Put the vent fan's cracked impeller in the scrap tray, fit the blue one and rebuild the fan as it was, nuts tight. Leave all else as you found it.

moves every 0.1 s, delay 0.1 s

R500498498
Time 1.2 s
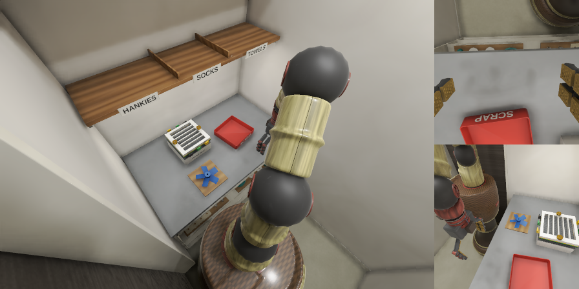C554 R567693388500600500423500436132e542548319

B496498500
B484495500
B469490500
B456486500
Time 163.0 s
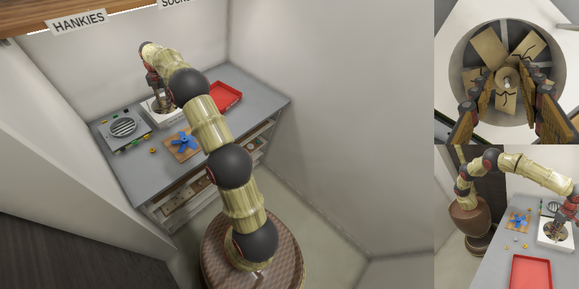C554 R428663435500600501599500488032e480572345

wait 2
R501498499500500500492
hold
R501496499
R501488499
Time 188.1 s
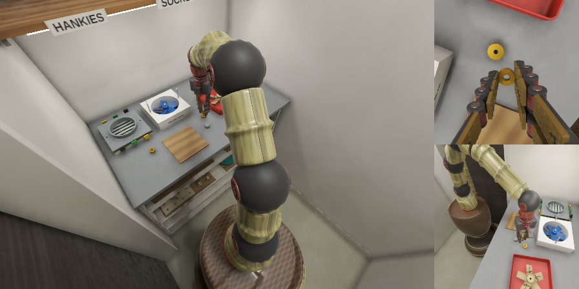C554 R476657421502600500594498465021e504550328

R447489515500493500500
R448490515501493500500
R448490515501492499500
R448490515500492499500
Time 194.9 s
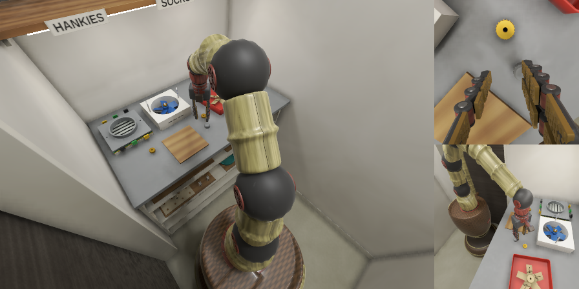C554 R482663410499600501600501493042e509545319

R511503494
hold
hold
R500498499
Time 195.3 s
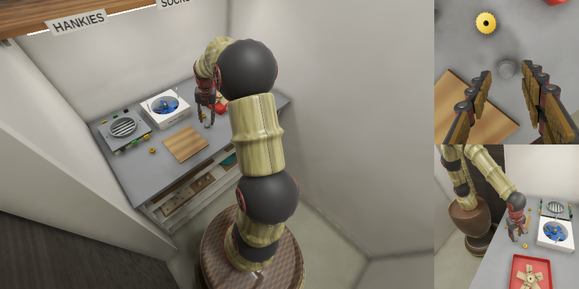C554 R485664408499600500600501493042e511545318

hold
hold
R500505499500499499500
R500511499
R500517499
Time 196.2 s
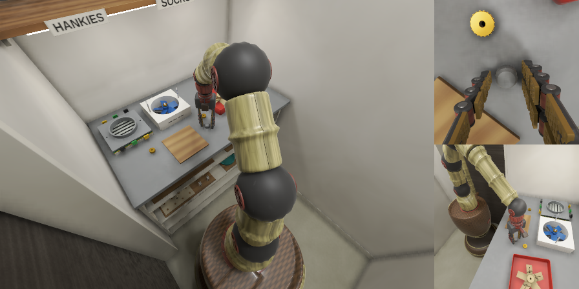C554 R485673408500600500600500494042e509548322

hold
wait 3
R500499499500500500478
hold
hold
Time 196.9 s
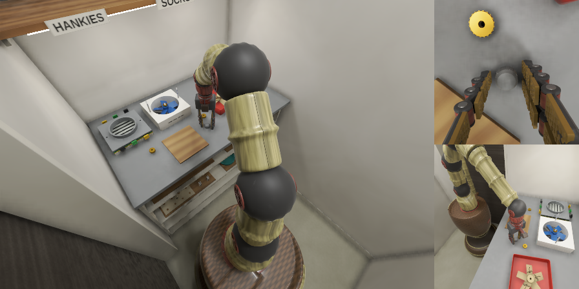C554 R485674409500600500600500494042e509548323

hold
hold
hold
hold
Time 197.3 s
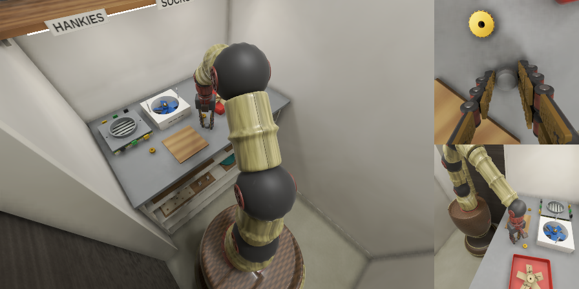C554 R485674409500600500600500494029e509548323

hold
hold
R500498498500500500490
R500493498
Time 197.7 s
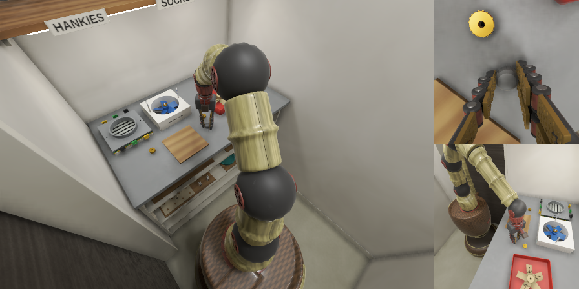C554 R485674409500600500600500494028e509548323

R500484499
R496475501
R490469503500499500500
R479470509500497500500
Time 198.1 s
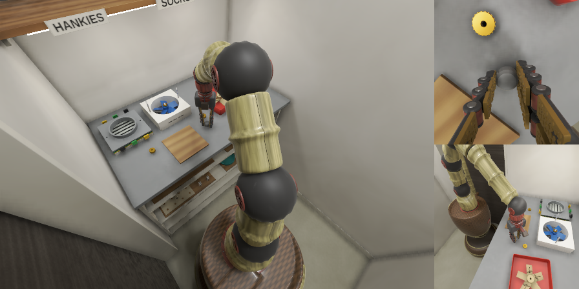C554 R484667409500600500600500494027e509546320

R466474515500496500500
R456481519500495500500
R451484521500494500500
R450486521500494501500
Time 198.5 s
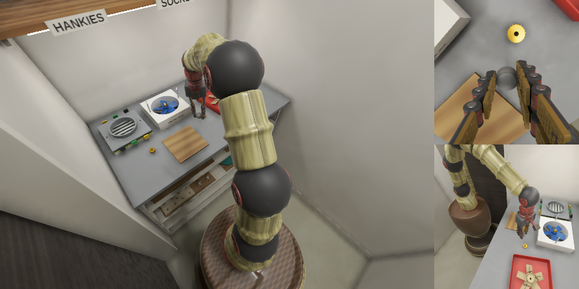C554 R471658415501600500600499500027e502549325

R450488522501494501500
R450490522501494501500
R450491522501494501500
R451492521500494501500
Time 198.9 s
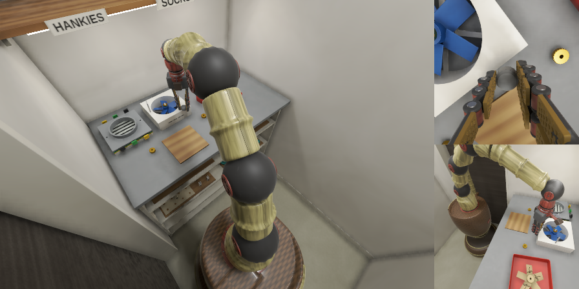C554 R450654425501600500600499509027e492557334

R452492521500494501500
R458493519501495501500
R466494515501496501500
R478497509
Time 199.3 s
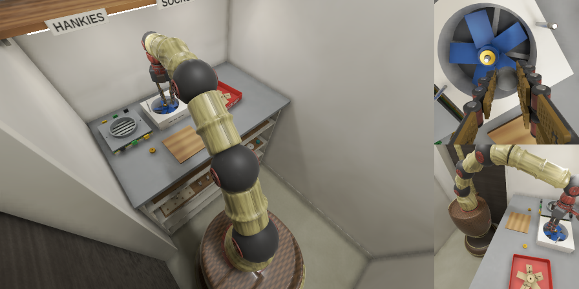C554 R432652433501600500599499516027e483568342

R490502503
R499505500
R501503499
hold
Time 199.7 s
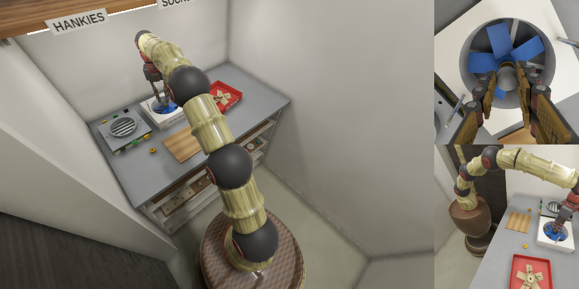C554 R428653435500600500598500518027e481571344

hold
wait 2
R501499500
R501501500
R501503500
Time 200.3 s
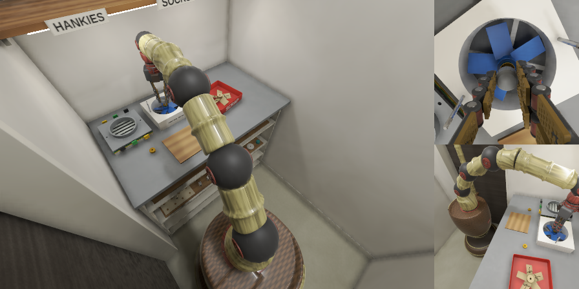C554 R428654435500600500598500518027e481571344

R501504499
R501503499
R501503499
R501503499
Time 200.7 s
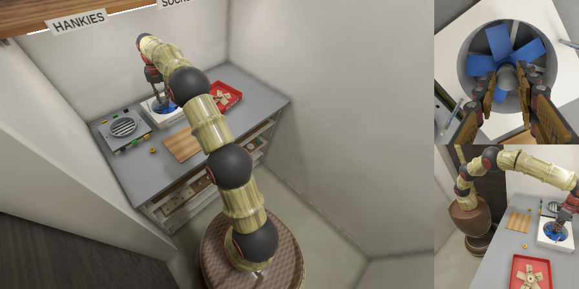C554 R428656436500600500598500518027e481572345

R501504498
hold
hold
R501498499501500499500
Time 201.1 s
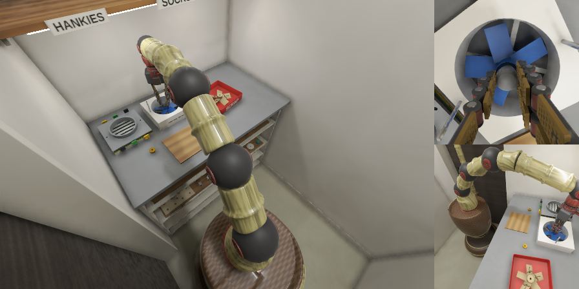C554 R428658435500600500598500518027e481572344

hold
hold
R501498499501518499500
R501498499501537499500
R501498499501551499500
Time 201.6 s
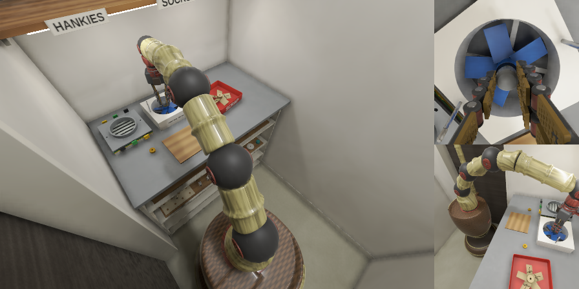C554 R428658435500600500600500502027e481572344

R500498499501556499500
R500498500501559499500
R500498500501560500500
R500498500501560500500
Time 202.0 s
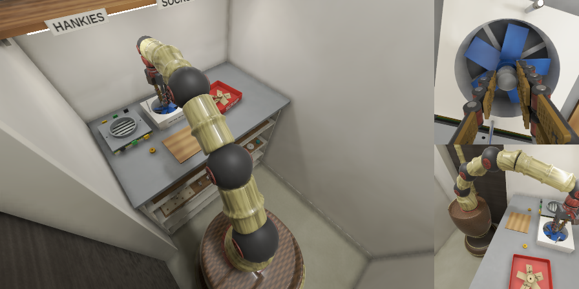C554 R428658436501600501573500432027e480572345

R500498500501560500500
R500498500501559501500
R500498500501559501500
R500498500501560501500
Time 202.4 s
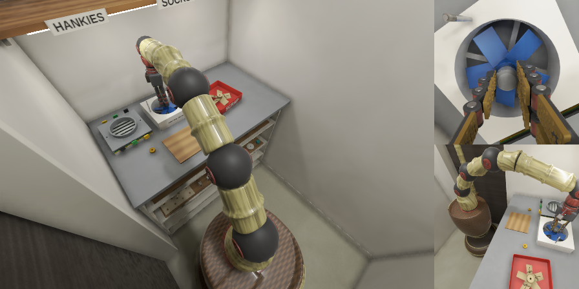C554 R428658436501600500499501400027e480572345

R500498500501560501500
R500498501501560501500
R500498501502560501500
R500498501502560501500
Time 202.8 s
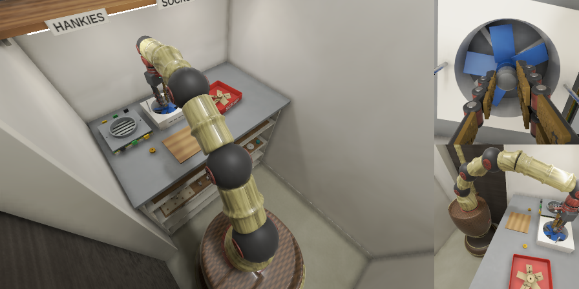C554 R428658436501600500425501434027e480572345

R500498501502560501500
R500498501501559501500
R500498501502559501500
R500498501502560501500
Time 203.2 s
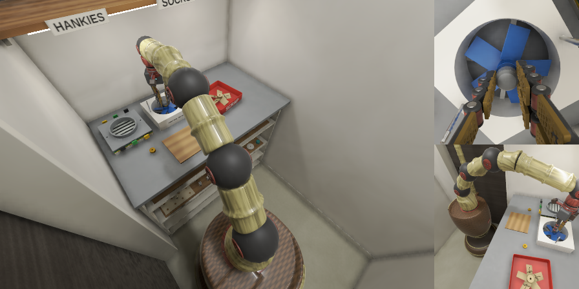C554 R428658435501600500400501510027e480572345

R501498501502560501500
R501498501502560501500
R501498501502560501500
R501498501502560501500
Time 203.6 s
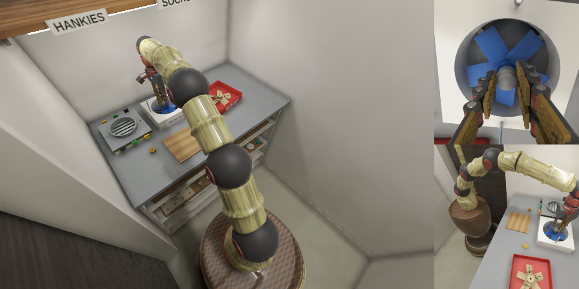C554 R428658435502600499440502580027e480573345

R501498501503560501500
R501498501503560501500
R501498500503559500500
R501498500503555500500
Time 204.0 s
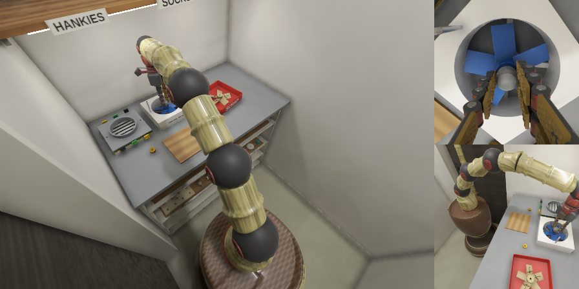C554 R428658435501600499519501598027e480573345

R501498500503547500500
R501498500503530500500
hold
hold
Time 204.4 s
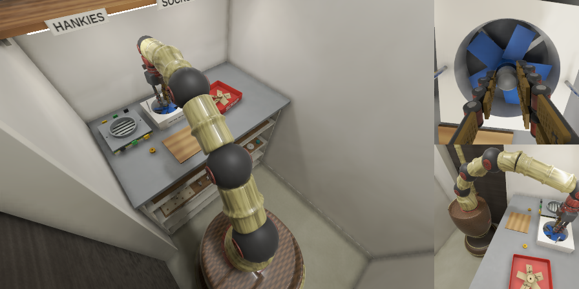C554 R428658435500600499568501574027e481572345

hold
R501497500501500499510
R501497500501499499509
R501497500502498499500
R501497500502494500500
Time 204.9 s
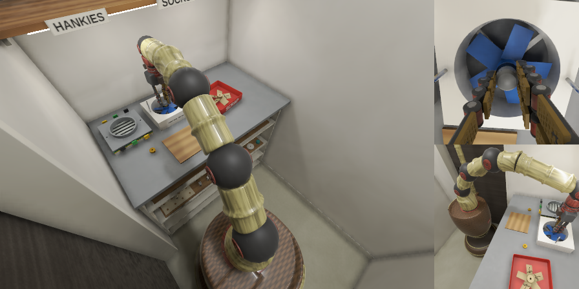C554 R428658435500600499567501574027e481572345

R501497500501475499500
R501497499501455499500
R501498498501443499500
R501498498501440500500
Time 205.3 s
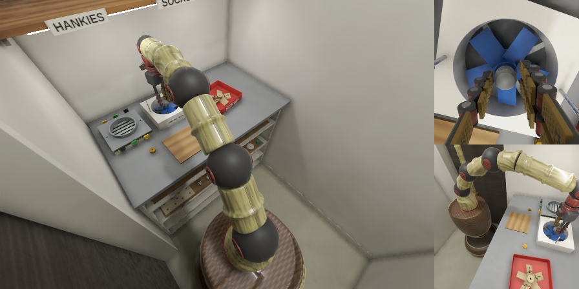C554 R428657436500600500532500595037e481572344

R501498499500440499500
R501498499500440499500
R500499500500441499500
R501499499500441500500
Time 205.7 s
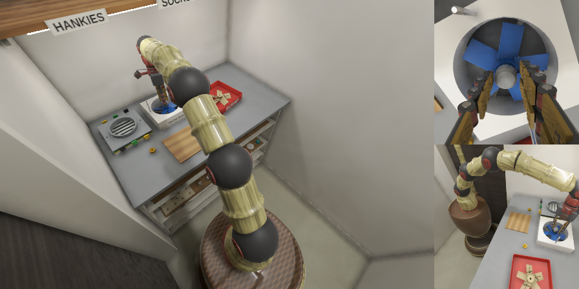C554 R428657435500600501451500587037e481572344

R501498499500440500500
R501498499500440500500
R500498499500440499500
R500498499500441499500
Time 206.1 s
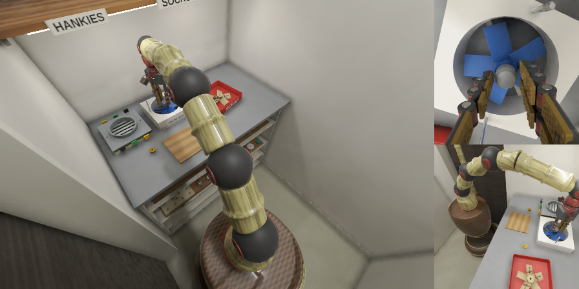C554 R428657436500600501403500523037e481572344

R500498499500440499500
R501498499500440500500
R501499499500440500500
R501499499500441499500
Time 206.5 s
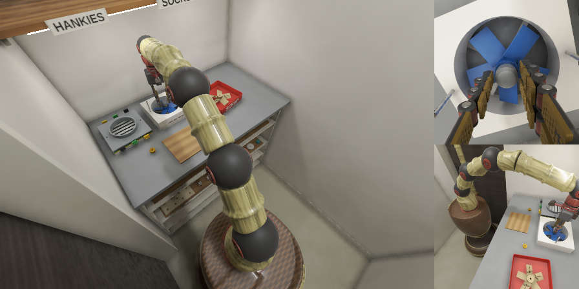C554 R428657436500600500418500443037e481572345

R500498499500441499500
R500498499500440499500
R500498499500440500500
R501499498500440500500
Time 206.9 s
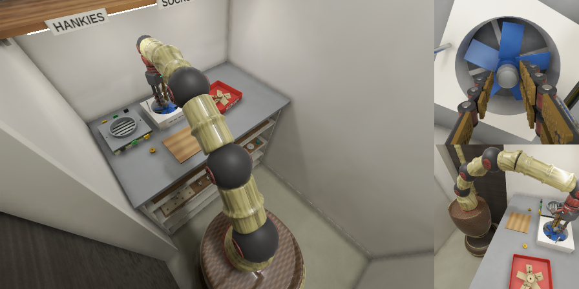C554 R428657436501600500486500401037e480572345

R501499499500441500500
R501499499500441499500
R500498499500440499500
R500498498500444500500
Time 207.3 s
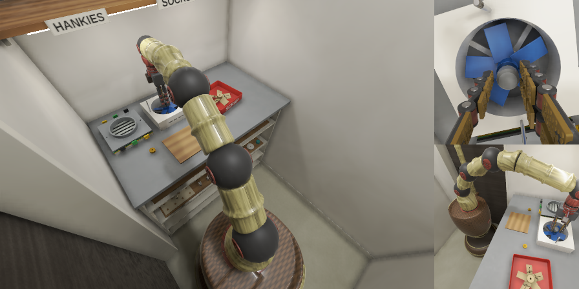C554 R428657436501600500563500423037e480572345

R501498498500463500500
hold
hold
hold
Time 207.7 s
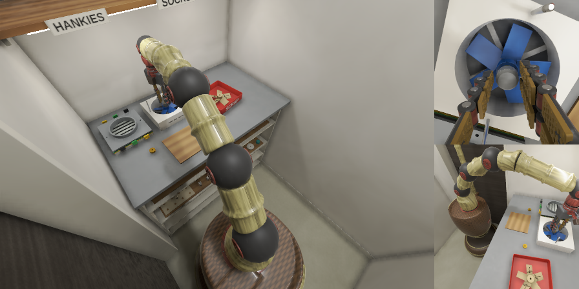C554 R428657435501600500590500456037e480572345

R501498499500500501483
R501498499500501501500
hold
hold
R500498499500501500500
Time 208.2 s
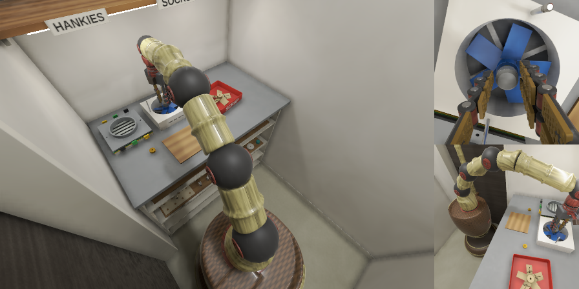C554 R428657435500600500589500455035e481572345

R500498499500506500500
R500498499500525500500
R500498500501545500500
R500498500501557500500
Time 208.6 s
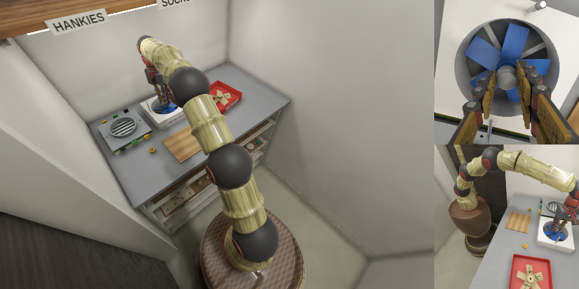C554 R428657435500600500578500437028e480572345

R500498500500560501500
R500498500500560501500
R500498500500560501500
R500498500501560501500
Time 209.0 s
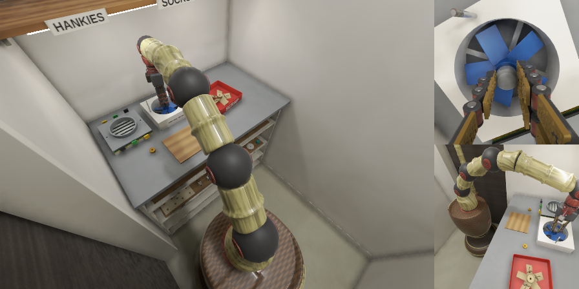C554 R428657436500600500507500400028e480572345

R500498500501561501500
R500498500500560501500
R500498500500560501500
R500498500500560501500
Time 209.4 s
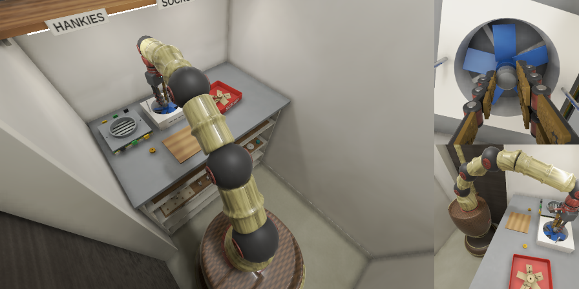C554 R428658436500600500439500421028e480572345

R500498500500561501500
R501498500501560501500
R501498500501560501500
R501498500501560501500
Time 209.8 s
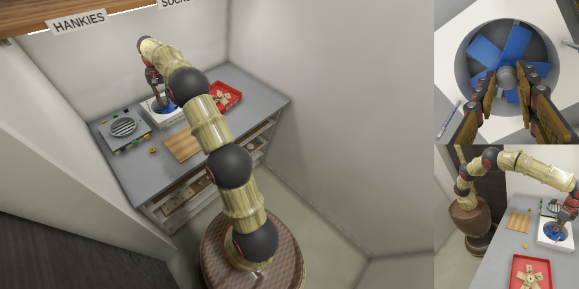C554 R428658435500600500400500501028e480572345

R501498500500560501500
R501498500500560501500
R501498500501560501500
R501498500501560501500
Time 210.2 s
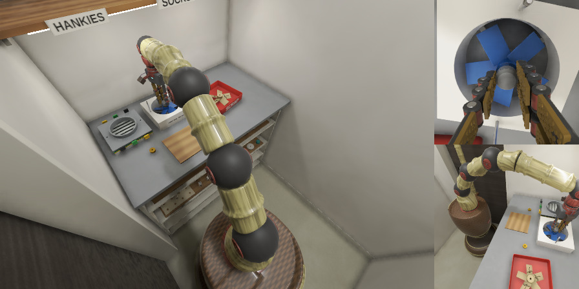C554 R428658435500600500434501575028e481572345

R501498500501560501500
R501498500501560501500
R501498500501560500500
R501498500501560500500
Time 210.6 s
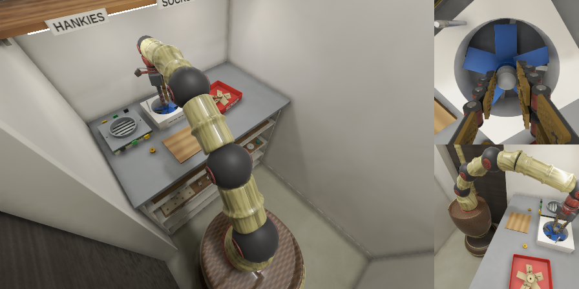C554 R428658435500600500511500599028e481572345

R501498500501556500500
R501498500501536500500
R501498499501515500500
hold
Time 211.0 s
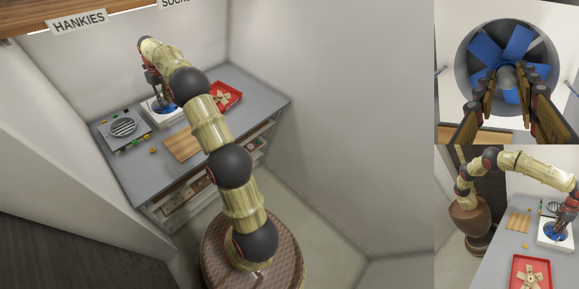C554 R428658435500600500567500574028e481572345

hold
R501498499501499500510
R501498500501499500509
R501498500501498500500
R501498500500494500500
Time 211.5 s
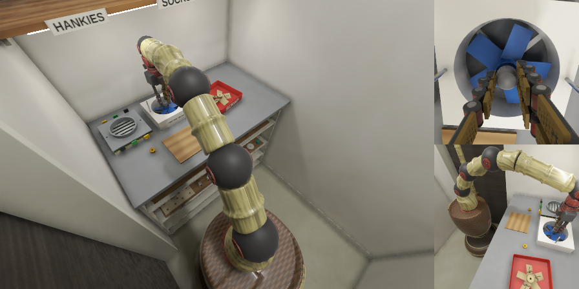C554 R428658435500600500568500574028e481571345

R501499499500475500500
R501499499500455499500
R501499498501443499500
R500498499501441500500
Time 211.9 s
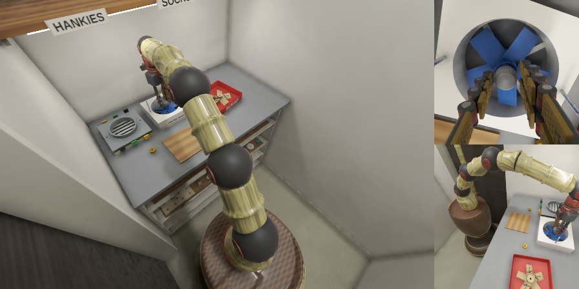C554 R428658435500600500532500595037e481572344

R501498499500440500500
R501497499500440500500
R501498499500440499500
R501499499500441499500
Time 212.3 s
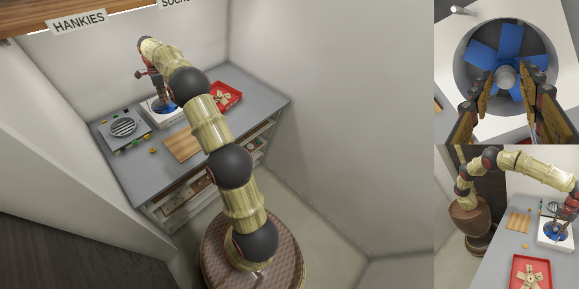C554 R428658435500600500451499587037e481571344

R501499499500441500500
R501498499500440500500
R501498499500440500500
R500498499500440499500
